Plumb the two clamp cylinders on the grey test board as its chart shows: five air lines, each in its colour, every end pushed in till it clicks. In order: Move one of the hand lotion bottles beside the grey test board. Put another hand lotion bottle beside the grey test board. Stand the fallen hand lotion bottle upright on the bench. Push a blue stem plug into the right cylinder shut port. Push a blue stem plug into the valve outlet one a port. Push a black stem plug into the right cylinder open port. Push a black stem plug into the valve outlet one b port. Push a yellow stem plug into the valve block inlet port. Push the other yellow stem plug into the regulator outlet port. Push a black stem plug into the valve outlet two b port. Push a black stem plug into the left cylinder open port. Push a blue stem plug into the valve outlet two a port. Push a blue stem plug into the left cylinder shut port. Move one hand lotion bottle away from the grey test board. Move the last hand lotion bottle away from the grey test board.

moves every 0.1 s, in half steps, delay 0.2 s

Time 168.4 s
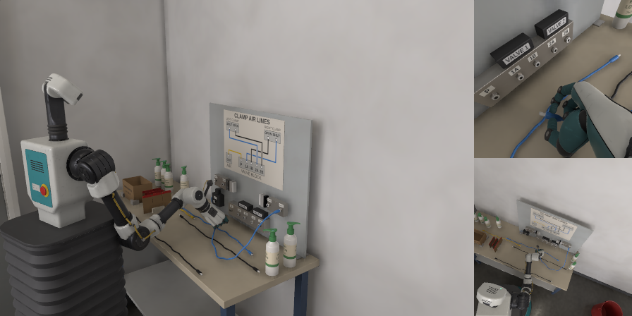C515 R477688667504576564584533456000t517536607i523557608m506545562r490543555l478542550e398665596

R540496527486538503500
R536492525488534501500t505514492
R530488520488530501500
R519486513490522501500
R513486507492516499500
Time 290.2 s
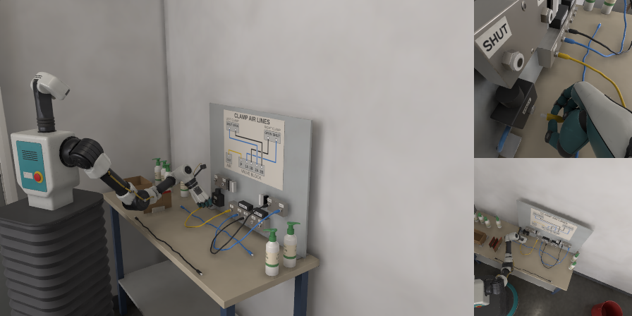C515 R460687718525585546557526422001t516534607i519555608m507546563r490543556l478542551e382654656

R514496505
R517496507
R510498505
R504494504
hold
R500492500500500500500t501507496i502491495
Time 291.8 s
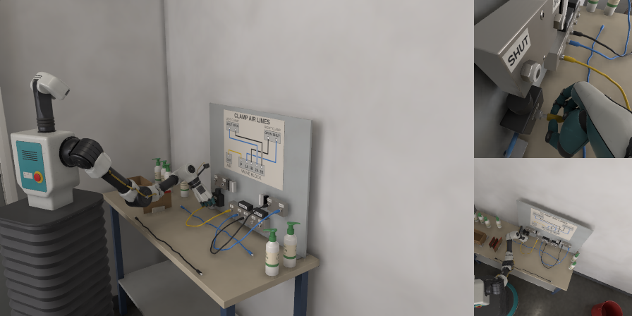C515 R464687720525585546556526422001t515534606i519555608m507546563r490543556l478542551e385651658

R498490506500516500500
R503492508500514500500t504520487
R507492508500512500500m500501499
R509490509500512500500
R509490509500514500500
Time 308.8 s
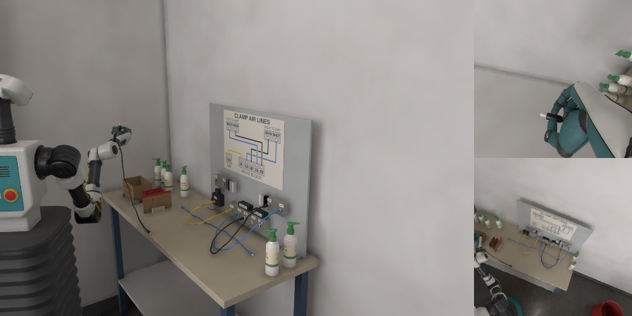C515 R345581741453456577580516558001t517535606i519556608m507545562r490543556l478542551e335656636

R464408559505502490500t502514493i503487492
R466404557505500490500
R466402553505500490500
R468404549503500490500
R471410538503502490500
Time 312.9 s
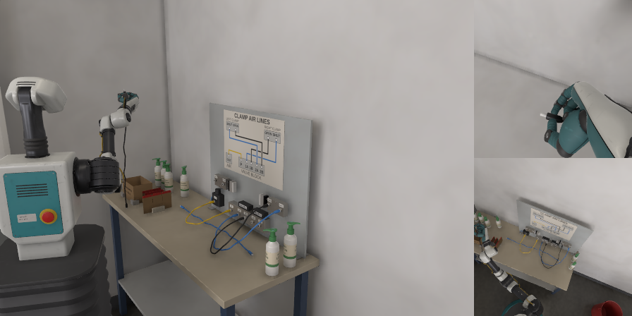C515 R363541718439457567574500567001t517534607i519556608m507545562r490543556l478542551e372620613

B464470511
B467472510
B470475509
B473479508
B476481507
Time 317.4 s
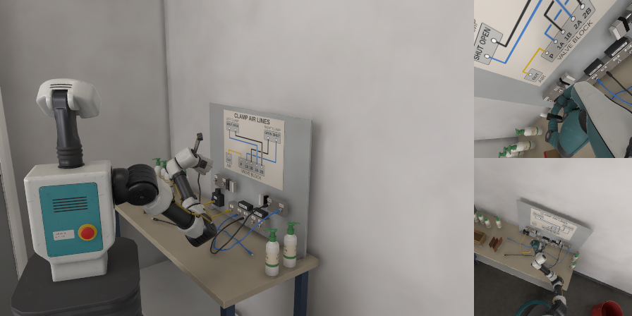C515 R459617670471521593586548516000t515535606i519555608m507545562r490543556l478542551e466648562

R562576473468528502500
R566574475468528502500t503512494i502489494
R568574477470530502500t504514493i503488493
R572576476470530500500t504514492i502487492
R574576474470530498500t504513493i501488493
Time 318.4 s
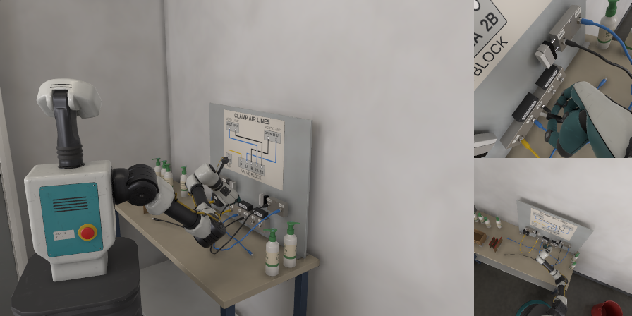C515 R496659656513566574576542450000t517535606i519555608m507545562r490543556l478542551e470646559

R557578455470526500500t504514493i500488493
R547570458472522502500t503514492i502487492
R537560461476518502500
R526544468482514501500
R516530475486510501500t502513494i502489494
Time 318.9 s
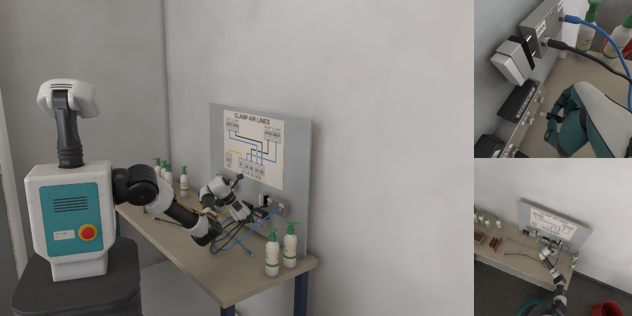C515 R512680646525582551562527426000t517535606i519555608m507545562r490543556l478542551e467646563

R507514483t502511495i501490494
Rt502507497i501494497r500501499
hold
hold
hold
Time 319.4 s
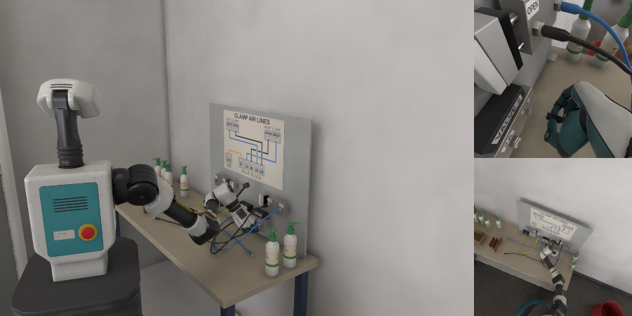C515 R515687641527586542557521421001t517534607i519556608m507545562r490543556l478542551e466646564

hold
hold
R498496500
hold
hold
hold
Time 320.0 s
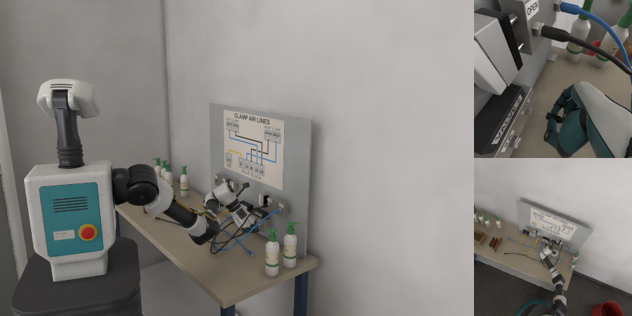C515 R515686642527586542557521421001t517534607i519556608m507545562r490544555l478542551e466646564

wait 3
R506496504
R513496511
R513496511
R507496508
R504496502
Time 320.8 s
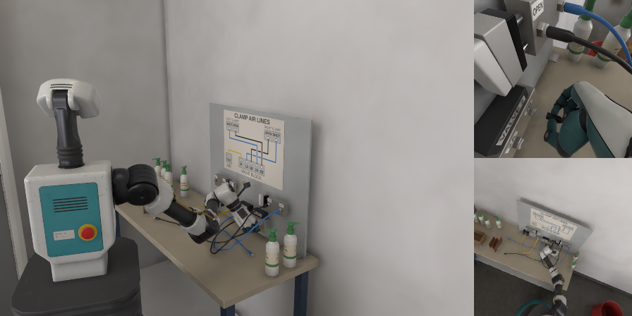C515 R517686643527586542557521421001t517534607i519556608m507545562r490544555l478542551e465645567

R502494500
R500494498t500507497i501493496
R500492498
R500492498
R502494500
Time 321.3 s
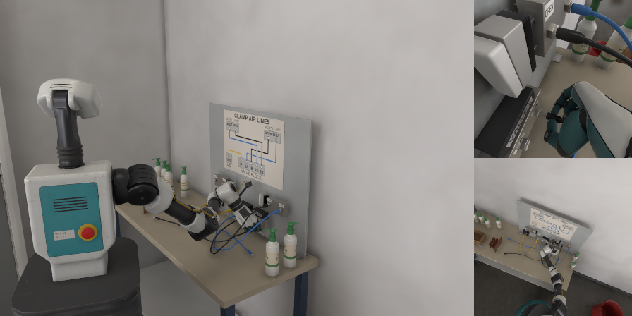C515 R518686644527586542557521421001t517534607i518556608m507545562r490544555l478542551e464644568

R500494500
hold
Rt502508496i502492495
Rt501507497
Rt502508496
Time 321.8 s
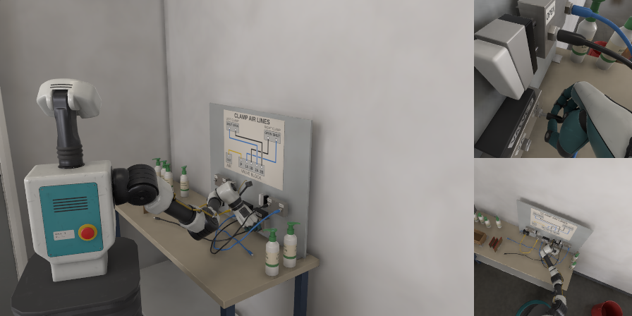C515 R518686644527586542557521421001t516534607i518556608m507545562r490544555l478542551e464644568

R500494500500502500500t502513494i502488493m500500501r500499501
R500494500500504500500t503517491i503484489
R502494502500506500500t503519489i504482487
R504494504500508500500t504521487i505480485
R508492505500510500500
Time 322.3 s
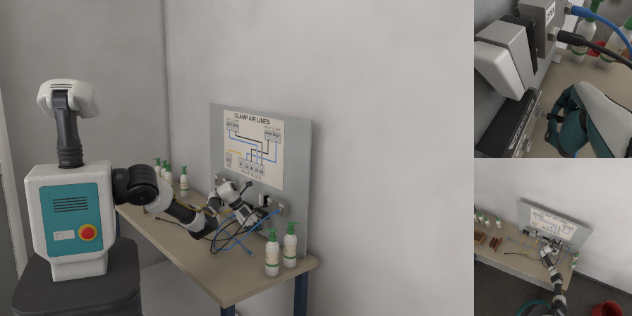C515 R518686644528586542556521420000t516535606i519556608m507545563r490543556l478542551e463643569

R511492507500512498500r500501499
R511492507500514498500
R511492507500516498500
R513494509502516500500
R513494509502514500500
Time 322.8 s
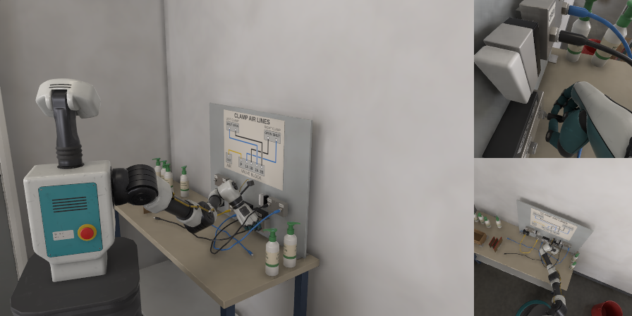C515 R519686646532587538547520414000t515536606i518556608m507545563r490543556l478542551e459638577

R513494507500510500500
R510494505
hold
R510494505502500498500
hold
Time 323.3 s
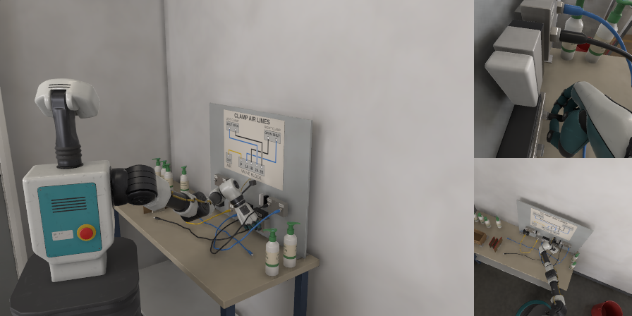C515 R520686646535587535540520410000t513536606i518557608m507545563r490543556l478542551e456633583

hold
R508494503
hold
hold
R510492503
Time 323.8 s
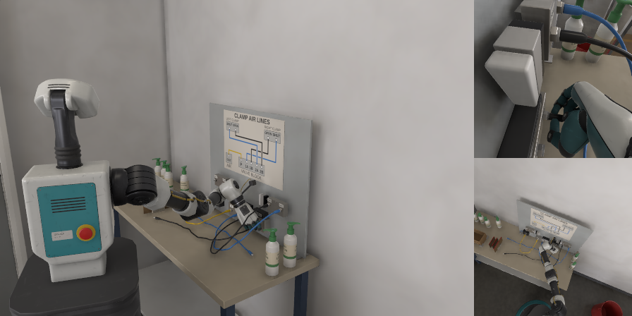C515 R521686647535587535540520410000t513536605i518557608m507545563r490543556l478542551e456633583

R510492505500502500500
R512492505
hold
hold
R504492500t507518489i504481487m500500499
R496492494t507517491i504482489
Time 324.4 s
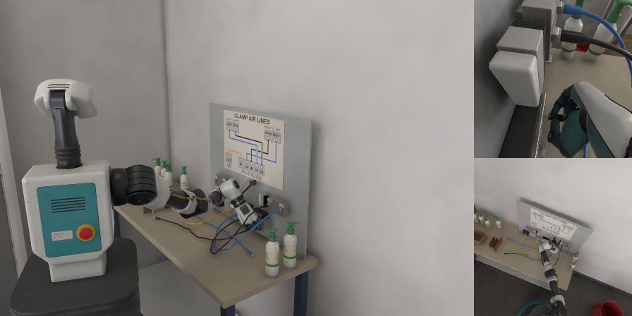C515 R521686647535587534539520410000t512537605i518556608m507545563r490543556l478542551e455631584

R493492492t507516491i503483489
Rt505512494i502488493
Rt501504498i500495498
Rt499499500i499501500
Rt499497500i498503500
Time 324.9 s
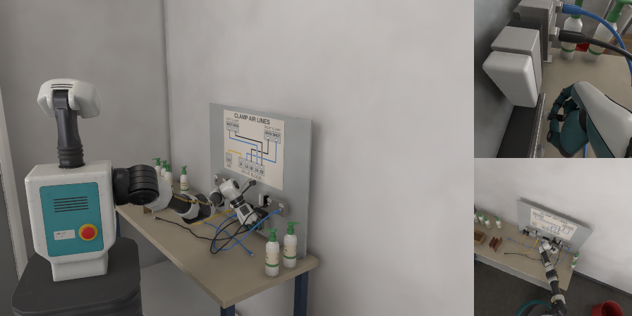C515 R520686646536587534539520410000t514536606i522556609m507545562r490543556l478542551e457635581

Rt499495500i499505499
Rt501490501i498511499m500499505r500498504l501498502
Rt503494501i498509499m500499508l500499502
Rt504497500i499504500m500499509r500498507l501498506
R496494494m500500506r500500504l500499504
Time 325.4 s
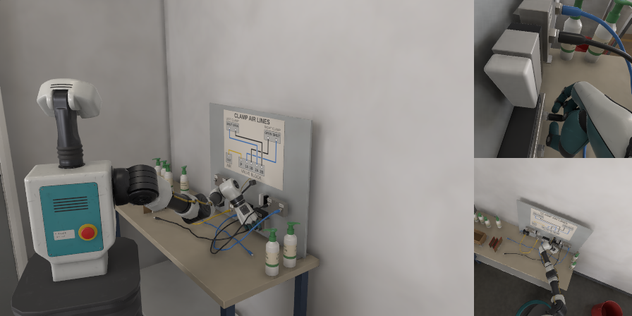C515 R520686646536587535539520410012t513527607i518566608m507544565r490542558l479541552e457635581

R493484490i500499500m500500504r500500504
R489472485t501500500l500500502
R484460481r500500502
R482458481l500500502
R489468485r500499501
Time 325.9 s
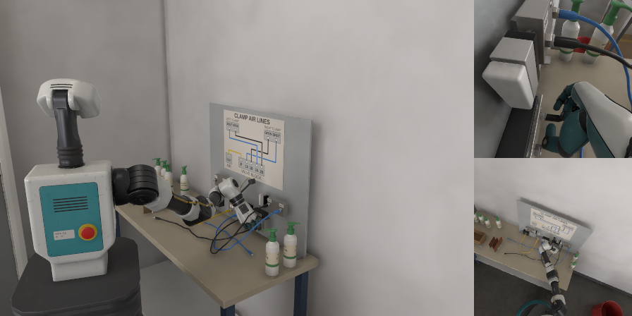C515 R519683645536587535539520410014t517526607i517567608m507543574r490541564l478539557e459638577

R493486492r500499501
Rl501500501
hold
hold
R484484497502494500500
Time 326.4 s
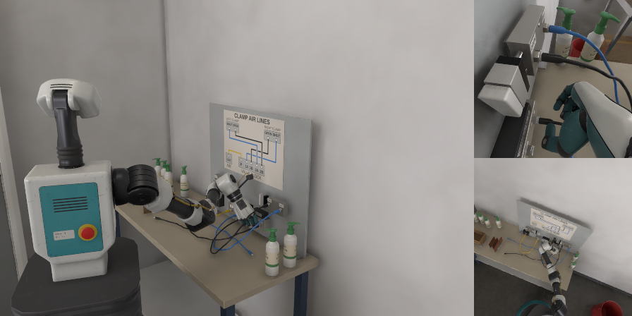C515 R517678643536587535539520410014t517526607i517567608m507543574r490540566l479539559e461639575

R470476498502488500500
R456480507502478498500
R447494516500470498500
R440508525500464500500
R438514527502462500500
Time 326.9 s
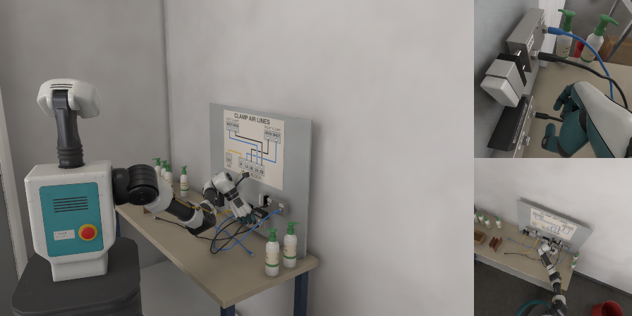C515 R511675645532586539549520415014t517526607i517567608m507543574r490540566l479539560e461643571

R436518529504460498500
R436518527504460498500
R434514523502460498500
R433510519502462498500
R433502513504460498500
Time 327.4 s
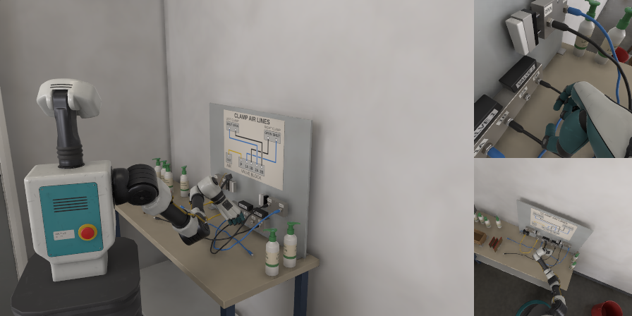C515 R495680652518585549574521436014t517526607i517567608m507543574r490540566l479539560e455651566

R436494505504460500500
R445472486504462502500
R453456470502462504500
R465456467498462502500
R474470474496460502500
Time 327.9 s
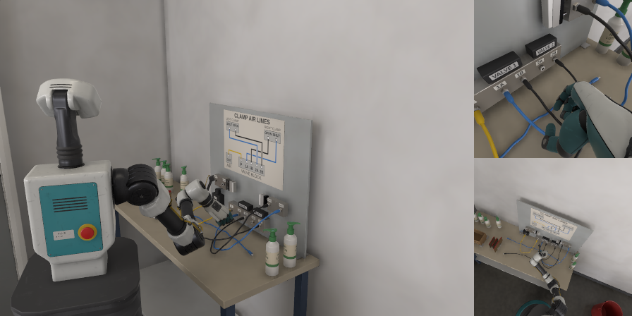C515 R479678654501584554591522465014t517526607i517567608m507543574r490540566l479539560e456656558

R477486486496460502500
R479494492496460500500
R477498494496460498500
R477500494496460498500
R475502494498460498500
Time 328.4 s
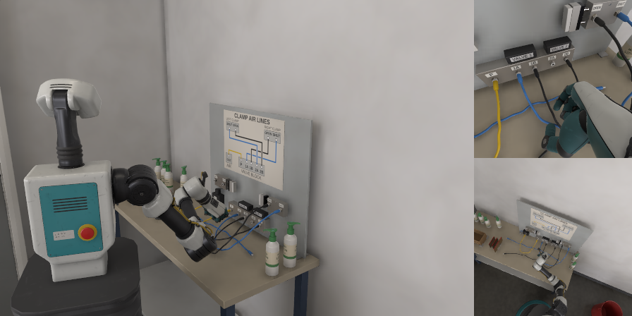C515 R472674649482585549598522498014t517526607i517567608m507543574r490540566l479539560e466655549

R475504494498462498500
R473506494498462498500
R471506492498460498500
R471504492500460498500
R473504492500462498500
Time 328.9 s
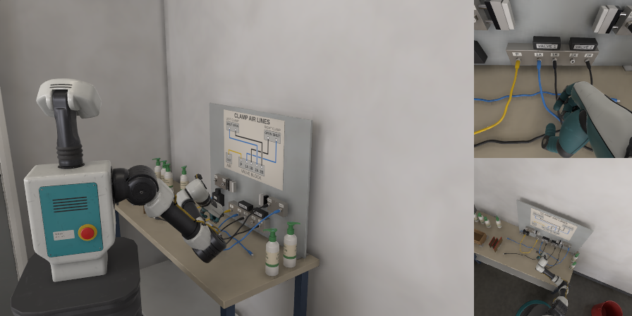C515 R465676647468587538593521530014t517526607i517567608m507543574r490540566l479539560e474652544

R475504492500468498500
R479504494500474500500
R488500495
R494498498
hold
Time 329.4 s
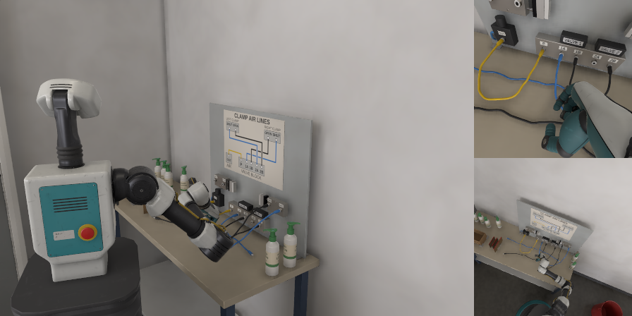C515 R459677645460588527581520555014t517526607i517567608m507543574r490540566l479539560e479648540

hold
R498496500
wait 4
B501501499
R498498500 B505504497
B511508495
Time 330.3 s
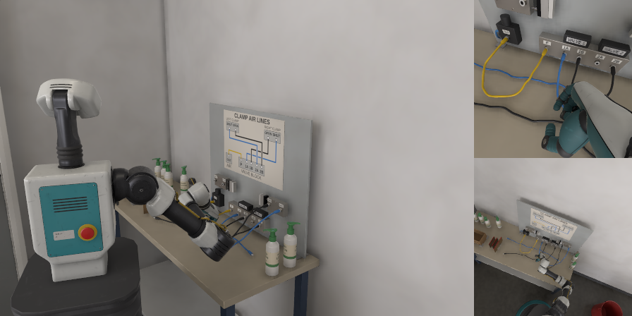C515 R459677645460587527581520555014t517526607i517567608m507543574r490540566l479539560e479649540

R494498502500498498500 B517512492
B523515489
R494498504500500500500 B528519486
B534523484
B538527482
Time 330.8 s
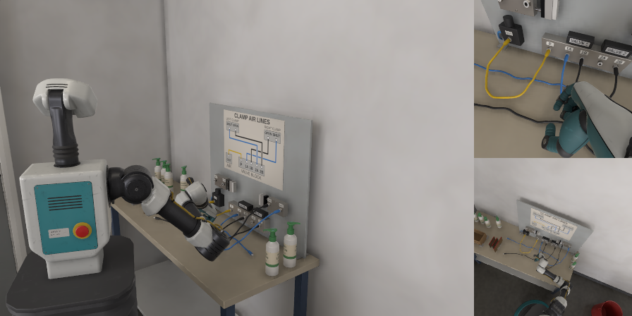C515 R455677649461588528582519554014t517526607i517567608m507543574r490540566l479539560e470649545

B542530479
B545531478
B549533476
B552535475
B554537474
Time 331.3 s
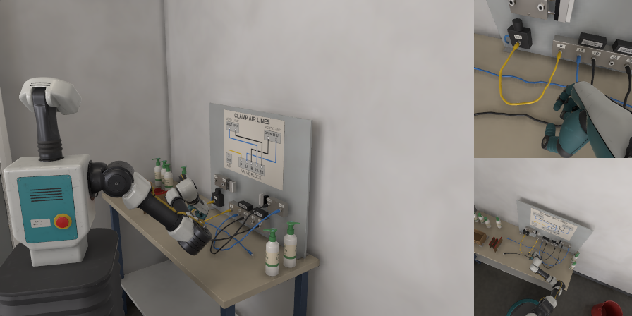C515 R446677660463587531586519547014t517526607i517567608m507543574r490540566l479539560e453649556

B555538473
B555537473
B555537473
B554537474
B554537474
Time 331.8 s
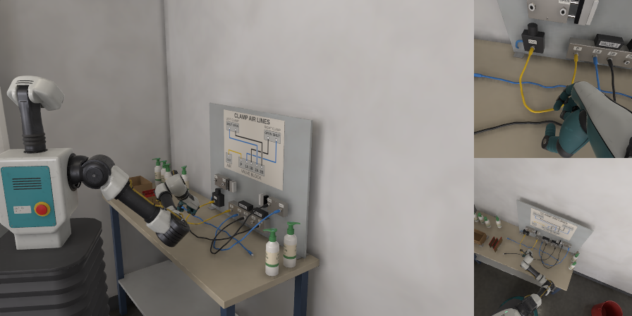C515 R435677676466587535590519539014t517526607i517567608m507543574r490540566l479539560e432648571

B551534476
B548533477
B544530478
B541528480
B537525482
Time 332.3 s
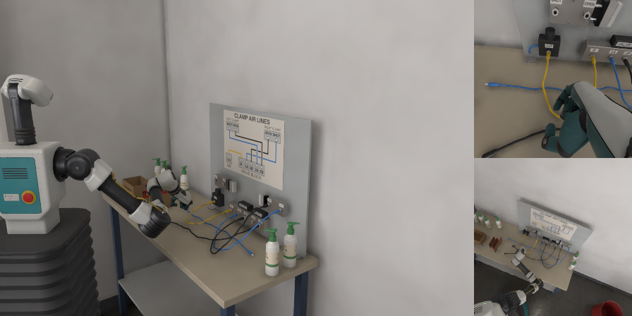C515 R426678692469587537593520531014t517526607i517567608m507543574r490540566l479539560e414648587

B532522485
B526519487
B521515490
B515511492
B509506495
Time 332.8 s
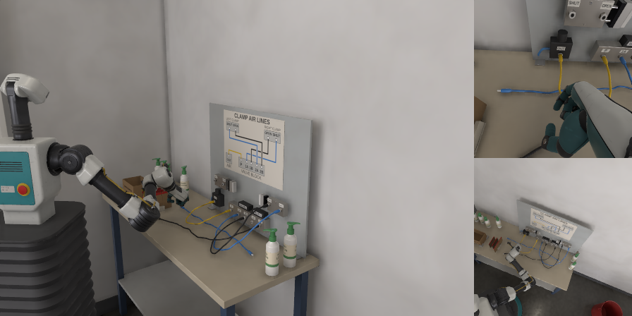C515 R421678703472587539595520525014t517526607i517567608m507543574r490540566l479539560e404648598

hold
hold
hold
hold
hold
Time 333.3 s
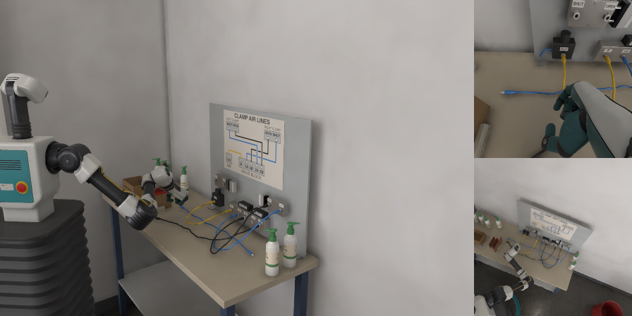C515 R420678704472587540595520524014t517526607i517567608m507543574r490540566l479539560e402648599

R482510501502490498500
R468524500506480498500
R452536498508472497500
R442538499512466495500
R432534505512462495500
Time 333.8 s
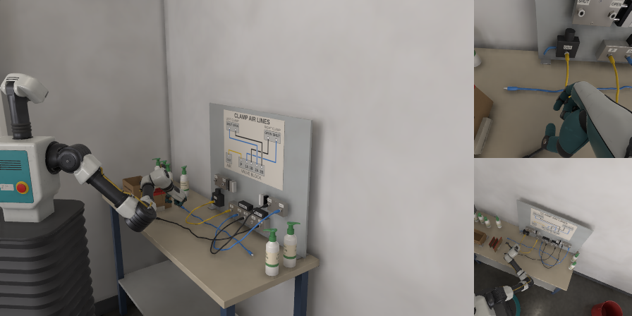C515 R416681704469587539593518533014t517526607i517567608m507543574r490540566l479539560e400651596

R431524511514462495500
R437510515512462495500
R449500512511460493500
R460490505510460493500
R470490496510460495500
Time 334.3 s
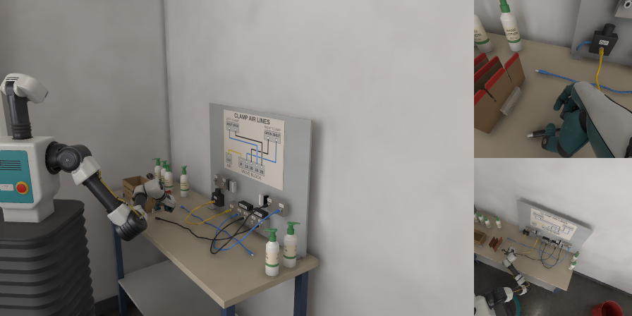C515 R400688706461585536578509562014t517526607i517567608m507543574r490540566l479539560e392657592

R477502492510466495500
R481518491508470495500
R486530495506482498500
R490532499502490500500
R494522500
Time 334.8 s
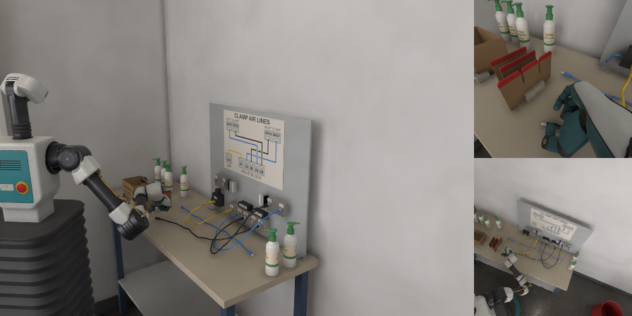C515 R394689705455584530555500583014t517526607i517567608m507543574r490540566l479539560e395654589

hold
hold
R498498500
hold
R500508502t500502499i500498499
R505522508t501506498i501494498m500500498r500500498l500500498
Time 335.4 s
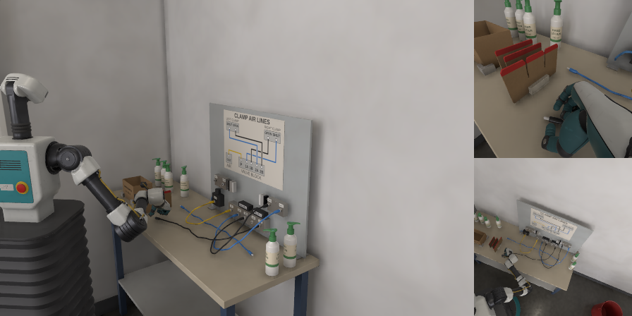C515 R393693705454584529553500585014t517526607i517567608m507543574r490540566l479539560e394655589

R507536511t500503499i500498499m499500500r499500500l500499500
R507540511t501506498i501494498m500500498r500500498l500500498
R505534508t500499500i500499500m500500501r500500501l500500501
R502524502t501503499i501495499m500500499r500501499l500500499
R500512500t500497502i499503502m500500502r500500502l500500501
